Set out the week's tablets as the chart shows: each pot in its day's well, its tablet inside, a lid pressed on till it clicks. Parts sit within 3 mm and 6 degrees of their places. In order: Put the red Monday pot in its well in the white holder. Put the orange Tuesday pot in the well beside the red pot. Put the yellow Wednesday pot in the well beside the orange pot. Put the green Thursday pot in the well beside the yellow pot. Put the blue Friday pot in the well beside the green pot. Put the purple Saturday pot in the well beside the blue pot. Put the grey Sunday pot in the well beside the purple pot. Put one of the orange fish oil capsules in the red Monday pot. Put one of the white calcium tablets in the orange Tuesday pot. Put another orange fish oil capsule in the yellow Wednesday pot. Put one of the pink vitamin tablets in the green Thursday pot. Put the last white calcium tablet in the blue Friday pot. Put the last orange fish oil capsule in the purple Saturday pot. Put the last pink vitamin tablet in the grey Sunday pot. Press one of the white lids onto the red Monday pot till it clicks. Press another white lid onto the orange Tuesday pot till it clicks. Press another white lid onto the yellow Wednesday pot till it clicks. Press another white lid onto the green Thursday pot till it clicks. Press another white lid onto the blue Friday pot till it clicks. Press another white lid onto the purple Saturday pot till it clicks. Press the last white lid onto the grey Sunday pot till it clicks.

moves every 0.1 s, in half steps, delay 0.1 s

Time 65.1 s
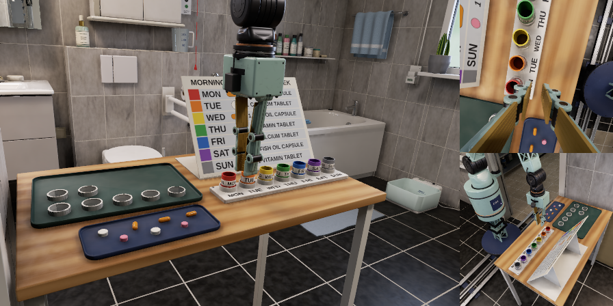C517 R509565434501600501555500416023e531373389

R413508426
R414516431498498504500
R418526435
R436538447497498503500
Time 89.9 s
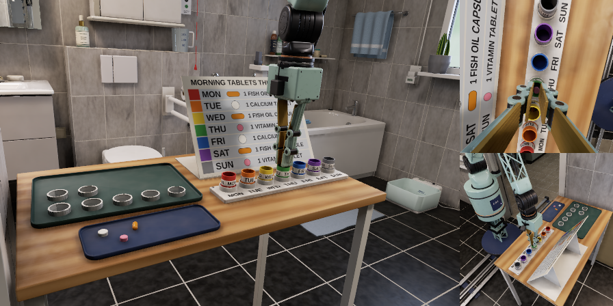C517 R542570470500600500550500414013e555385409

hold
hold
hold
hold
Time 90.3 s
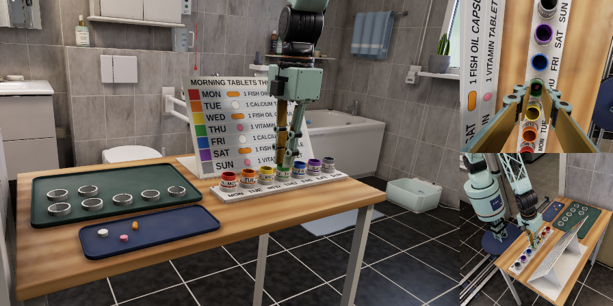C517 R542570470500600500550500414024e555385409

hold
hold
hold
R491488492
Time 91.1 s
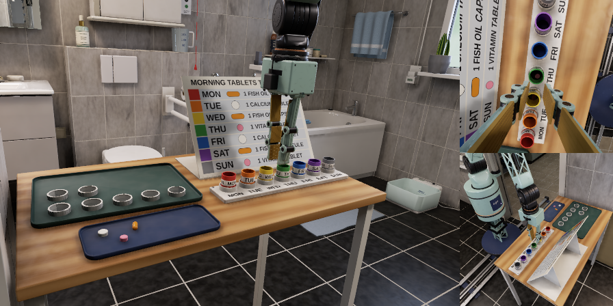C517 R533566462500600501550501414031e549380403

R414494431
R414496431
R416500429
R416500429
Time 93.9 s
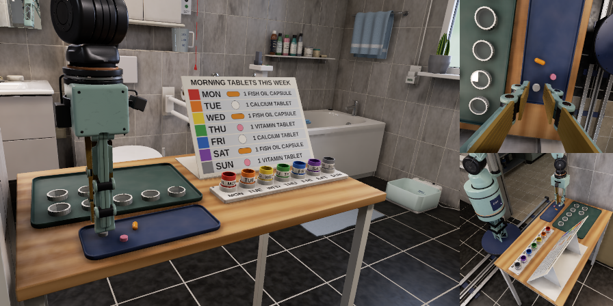C517 R446579391500600500550500414031e483385364

R500520500
R500514500
R500510500
hold
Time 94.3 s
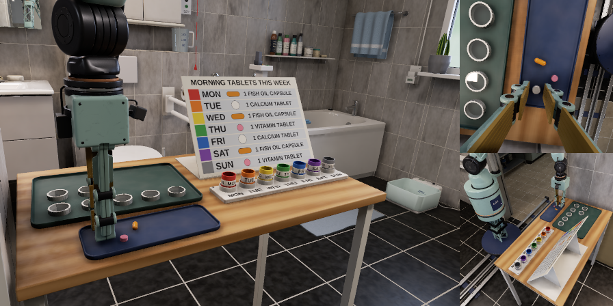C517 R446582391500600500550500414031e481388365

hold
R500500500
R500500500500500500483
hold
R500500500
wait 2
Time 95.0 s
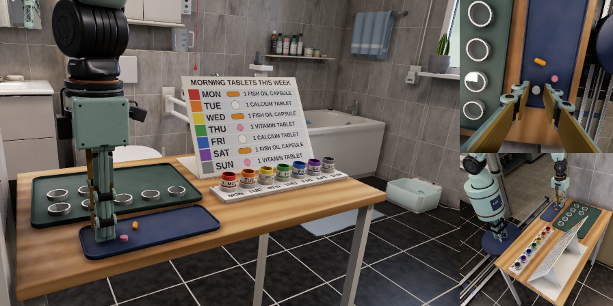C517 R446582391500600500550500414031e481388365

hold
hold
hold
R501488502500500500496
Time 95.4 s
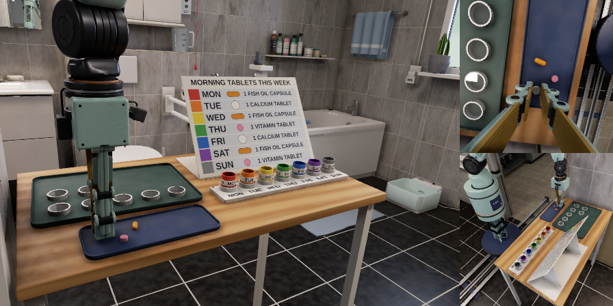C517 R446582391500600500550500414017e481388365

R503470503
R517448512
R537434529
R559438547
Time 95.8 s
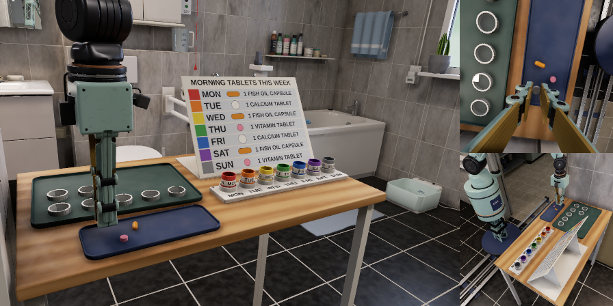C517 R450573394499600501550501414017e489380363

R576454561
R586476569
R590486571
R590494571
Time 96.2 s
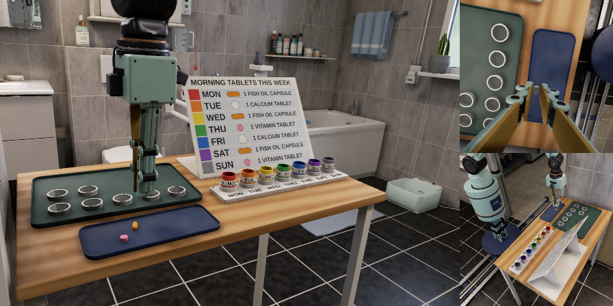C517 R467566407498600499550500414017e504374371

R590500571
R590502571
R591502573
R588500572
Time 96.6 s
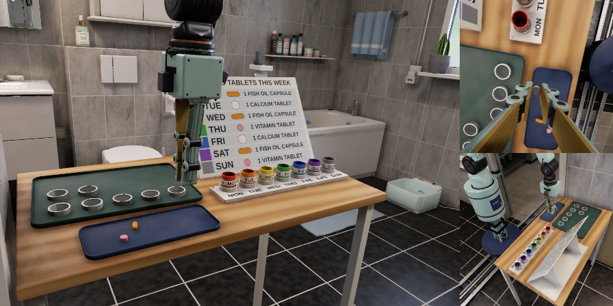C517 R486565422498600499550500414017e517374381

R589502574
R590502571
R591502573
R591502573
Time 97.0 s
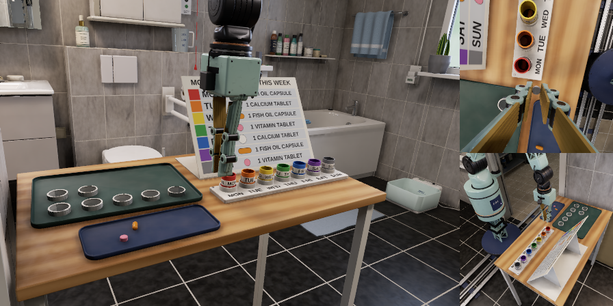C517 R505565438498600499550500414017e530375391

R591502573
R591502573
R589500574
R590502571
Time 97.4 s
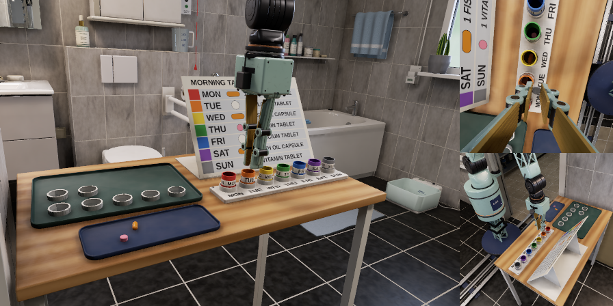C517 R524565453498600499550500414017e544378399

R590504571
R590506571
R589506574
R582510568
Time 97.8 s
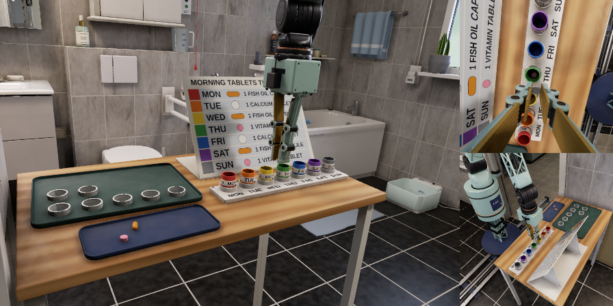C517 R543566468498600499550500414017e557382406

R570514556
R551520541
R530520524
R513518513
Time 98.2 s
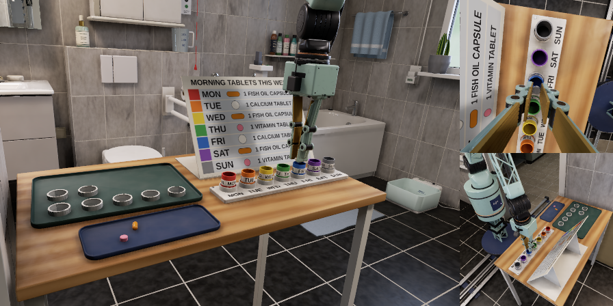C517 R554569476499600499550500414017e564386412

hold
hold
hold
hold
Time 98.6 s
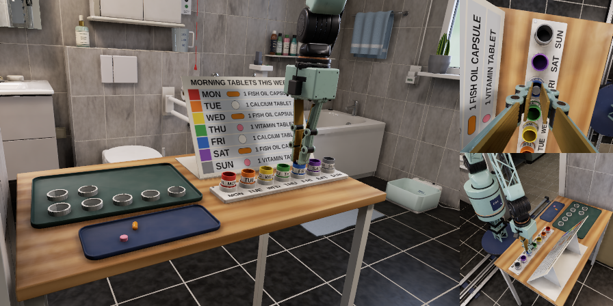C517 R554570477500600500550500414017e563387413

hold
R500500500500500500511
hold
hold
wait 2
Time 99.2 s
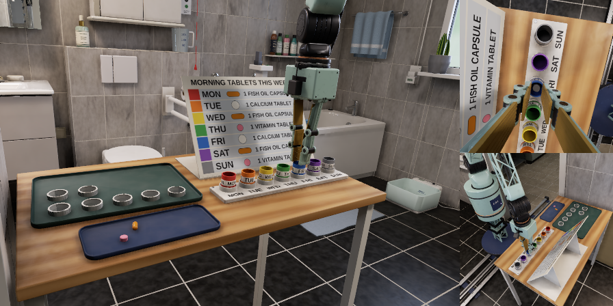C517 R554570477500600500550500414028e563387413

hold
hold
hold
hold
R492488494500498500500
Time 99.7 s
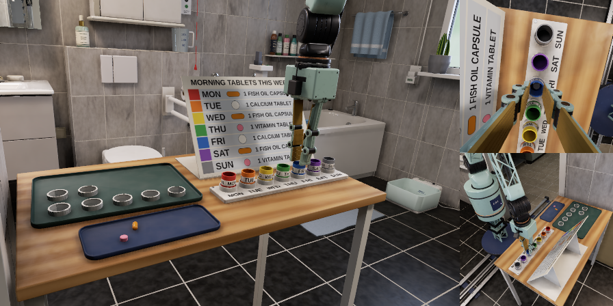C517 R554570477500600500550500414028e563387413

R478476482500496500494
R453474461500486500500
R430484444500476500500
R418490435500470500500
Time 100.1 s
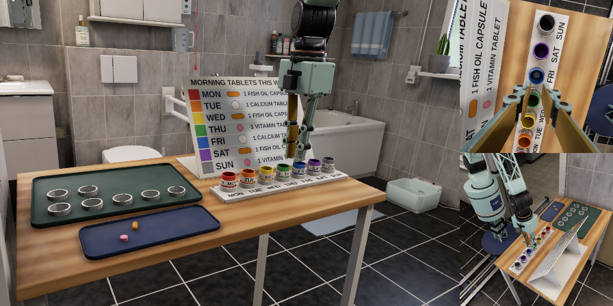C517 R545566470500600501559501419022e558382407

R416492429497468500500
R416496429497466500500
R415500428498466501500
R416500429498468501500
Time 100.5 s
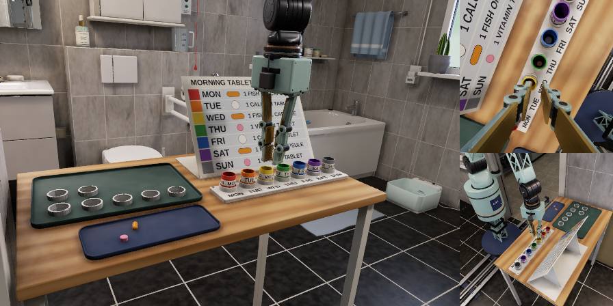C517 R528565455501600501576500436022e545377399

R414500431497468503500
R414500431497468503500
R414500431497468503500
R415500428497468503500
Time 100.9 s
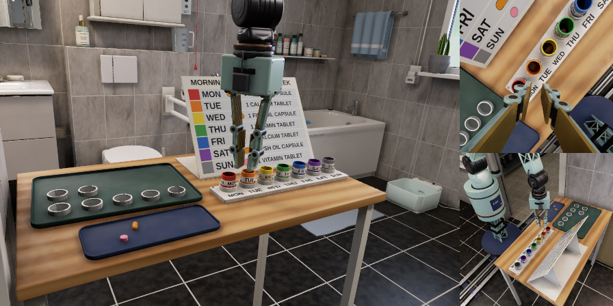C517 R510565440501600502589500455022e532375391

R414500431497468503500
R416502429497468503500
R414502431497468503500
R414500431497468503500
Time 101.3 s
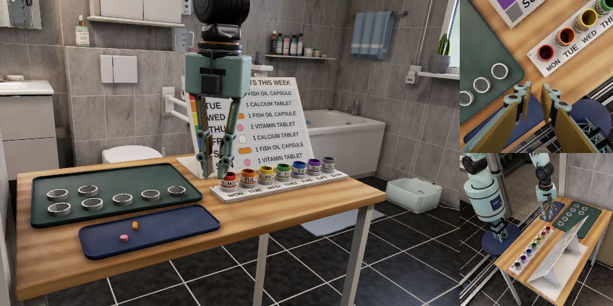C517 R492565425501600502597500478022e519374382

R414500431497468503500
R416504429497468503500
R416508429497468503500
R416518432497468503500
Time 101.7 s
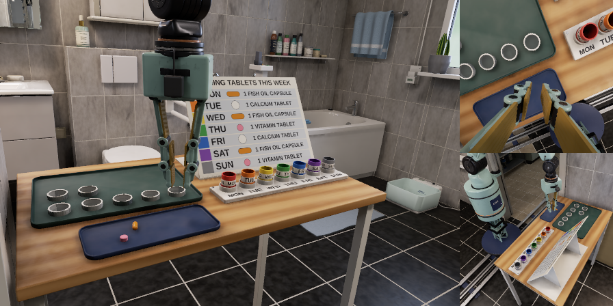C517 R474566410501600502600499501022e506374372

R421526436497468503500
R438538450497472503500
R456544466497478503500
R476540483497488503500
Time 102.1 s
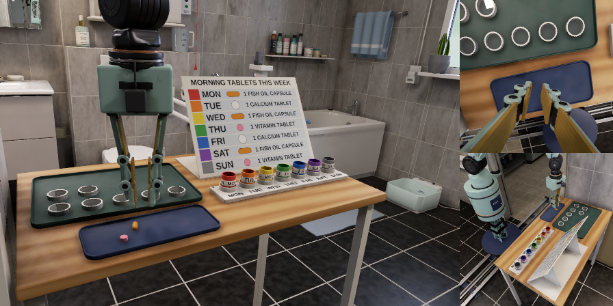C517 R460573399502600501598498521022e494379368

R491530492497494503500
R499516498
hold
hold
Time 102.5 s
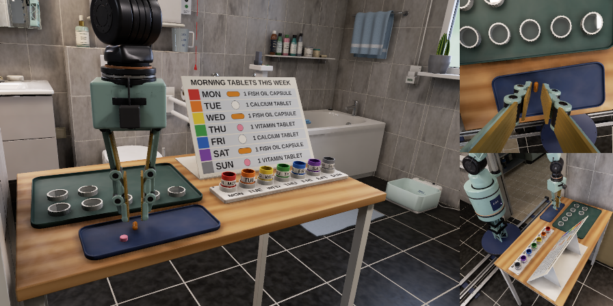C517 R459577398501600500597499524022e491382370

hold
R498510501500498503500
R498518501500494503500
R498522501500494500500
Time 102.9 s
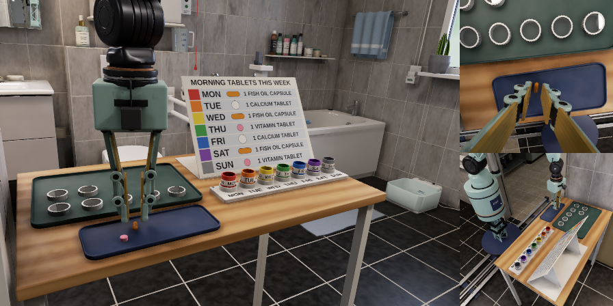C517 R459579399500600500597500526022e491384371

R498518501500494500500
R498514501
R500510500
R500506500
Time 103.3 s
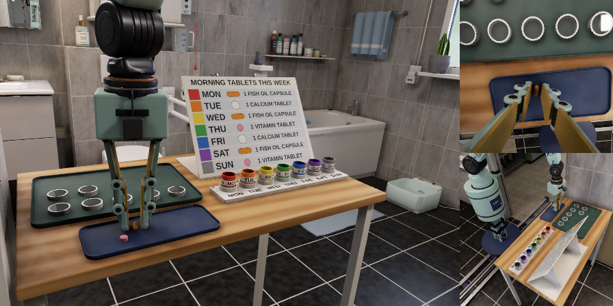C517 R459582399500600500596500528022e489386372

hold
hold
R502500499500500500486
hold
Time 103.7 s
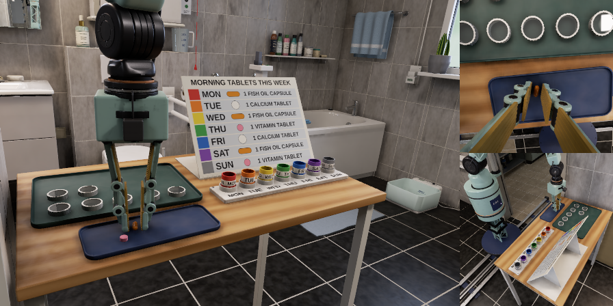C517 R459582399500600500596500528022e489386373

R500500500
hold
hold
R500500500500500500497
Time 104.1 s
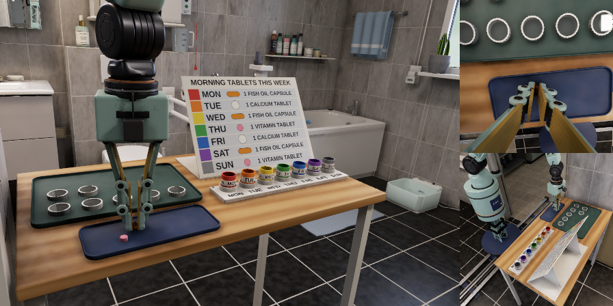C517 R459582399500600500596500528009e489386373

hold
hold
R500496500
R501480502
R507460505500502500500
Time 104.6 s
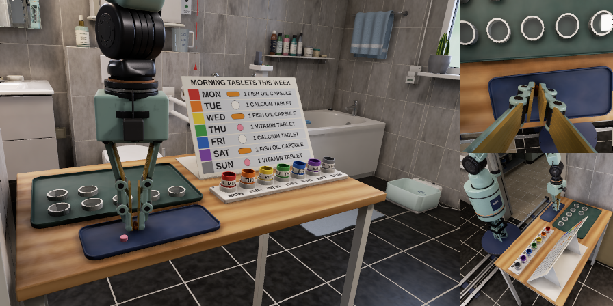C517 R459582399500600500596500528009e490385372

R527440520500514500500
R547432539500524500500
R570444556499530498500
R582464565499530498500
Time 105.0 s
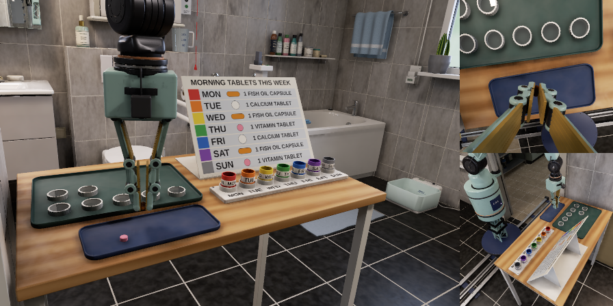C517 R466569404499600500599501517009e502376371

R588482570499530498500
R591490570500530497500
R590498571500532497500
R590502571500532497500
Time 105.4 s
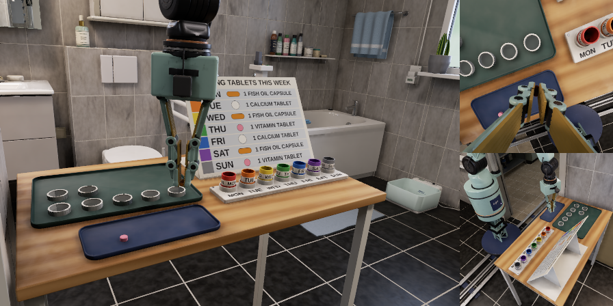C517 R484565419499600499600501495009e517374381

R590502571502530496500
R590500571502530496500
R590500571503532497500
R591502573503532497500
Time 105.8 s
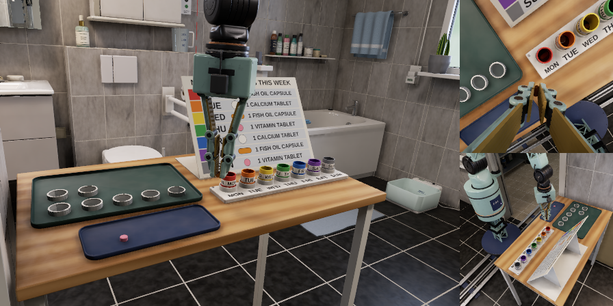C517 R503565434499600499596501472009e531375390

R590502571502530496500
R590502571502530496500
R590502571502530496500
R590502571502530496500
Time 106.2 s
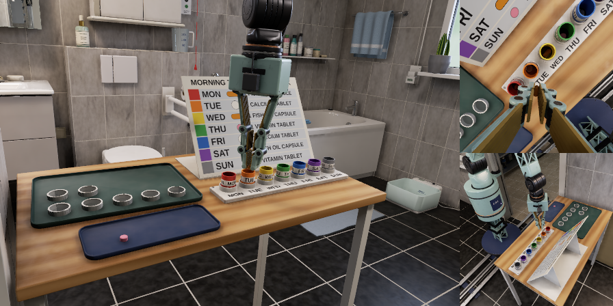C517 R522565449498600499587501451009e544377398

R590502571502530496500
R590502571503532497500
R590502571503532497500
R591502573503530497500
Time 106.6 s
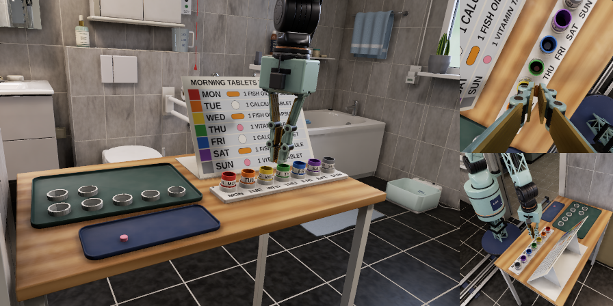C517 R541565464498600499574500432009e557381406

R590504571502530496500
R586508569502530496500
R576514561503526495500
R562516550505520496500
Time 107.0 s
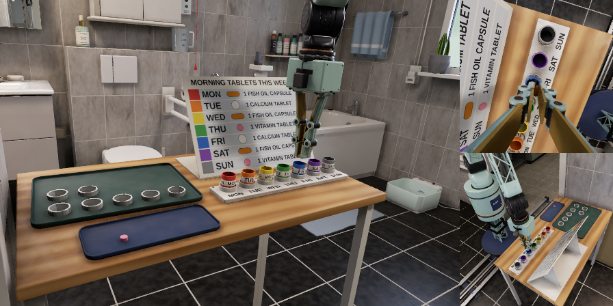C517 R559566479498600498557500418009e569386412

R540520532503512497500
R520520518503506497500
R506514508
hold
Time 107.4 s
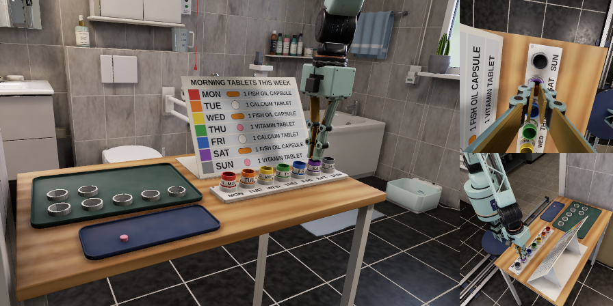C517 R567570484499600499550500414009e572390416

hold
hold
R500500500500500500504
hold
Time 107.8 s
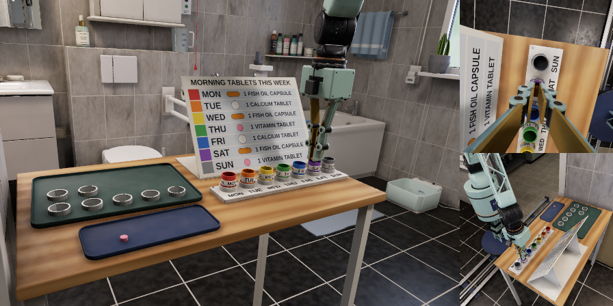C517 R567570484500600500551500414009e572390416

hold
hold
hold
hold
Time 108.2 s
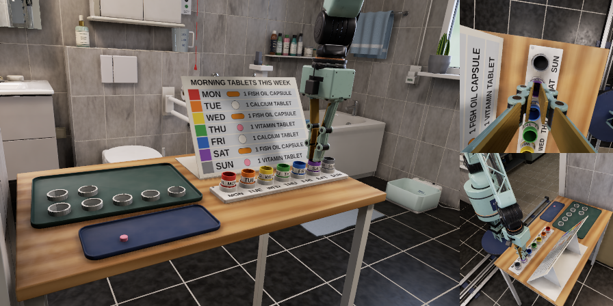C517 R567570485499600500551500414013e572390416

hold
hold
R491488492
R479476481502500499514
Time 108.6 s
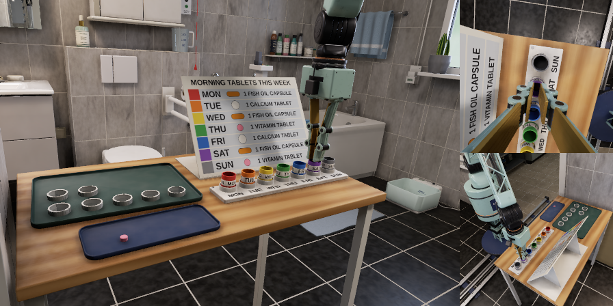C517 R567570484499600500551500414013e572389415

R454474460
R433482441
R420490431
R417492428
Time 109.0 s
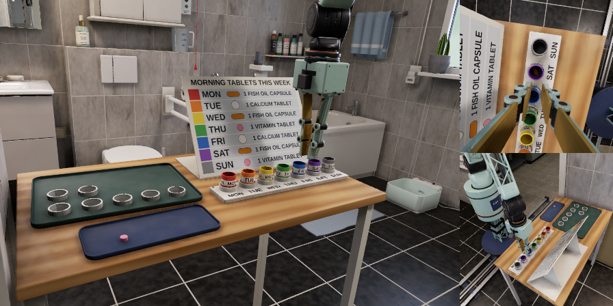C517 R556566475500600501550501414027e563382408

R419498427
R417500428
R417498428
R417500428
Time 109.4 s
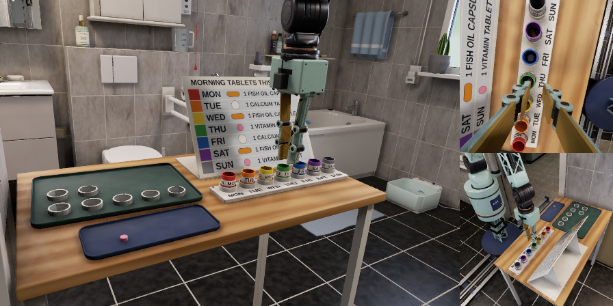C517 R539565460501600502551501414027e551377400

R419500427
R417500428
R416500427
R417502428
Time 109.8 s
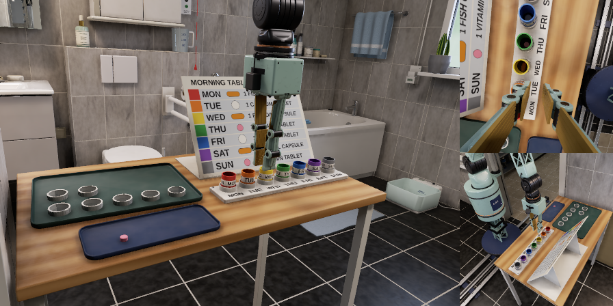C517 R521565444501600502550501414027e538374393

R418500425
R416500427
R416500427
R416500429
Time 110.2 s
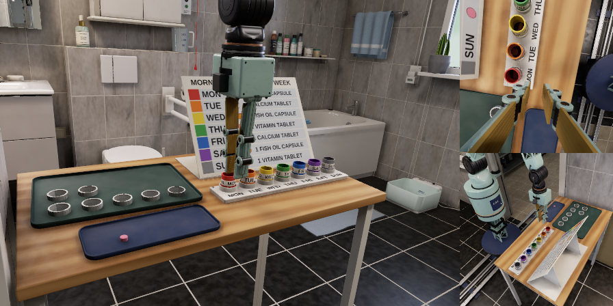C517 R504565428501600502551501414027e525372384

R417500428
R416500427
R417502428
R417502428
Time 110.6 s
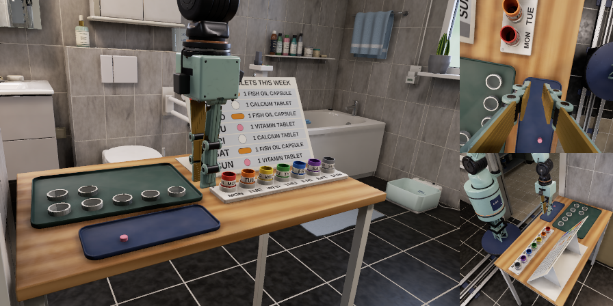C517 R486565413501600502550501414027e512371374

R416504427
R416508427
R419518430
R424528436
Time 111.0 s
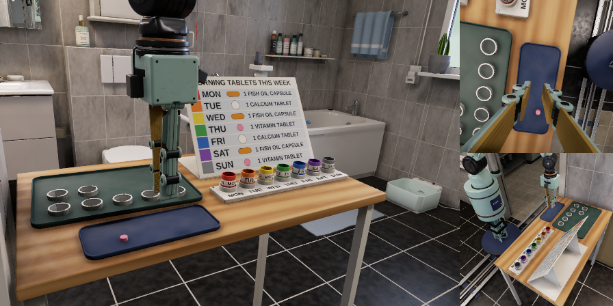C517 R469566398501600502550501414027e499373364

R437538448
R457544463
R476540481
R491530492
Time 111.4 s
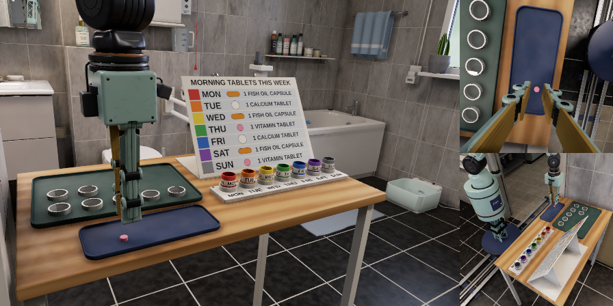C517 R458574388502600501551500414027e488379361

R499516498
hold
hold
R501500502498500501500
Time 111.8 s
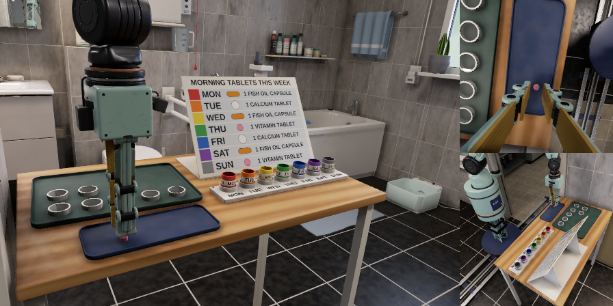C517 R457577387500600501551500414027e488381363

hold
hold
R497510500
R498520501
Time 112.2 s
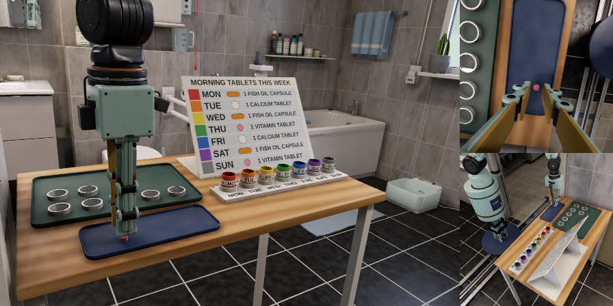C517 R457577387500600500551500414027e488381364

R500524500
R500520500
R500512500
R500508500
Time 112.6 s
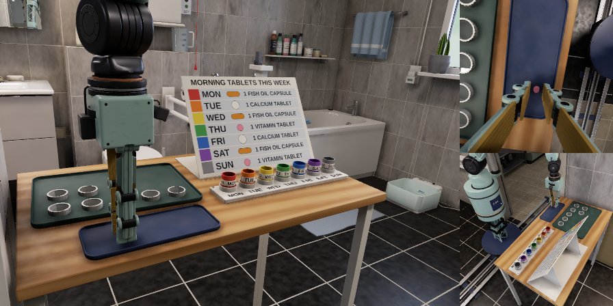C517 R457582387500600500551500414027e485385365

R502504499
hold
R500502500
R500500500500500500483
